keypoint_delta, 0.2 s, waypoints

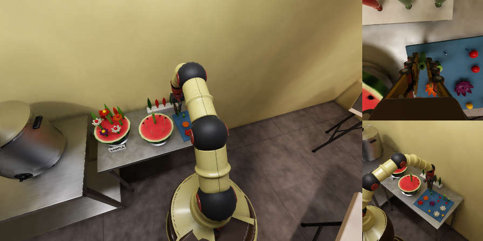R -24 905 763, 0 100 1, 96 0 29, 15. Camera 982, 0 81 59, 100 0 0

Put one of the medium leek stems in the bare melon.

R500499500514500505486500496
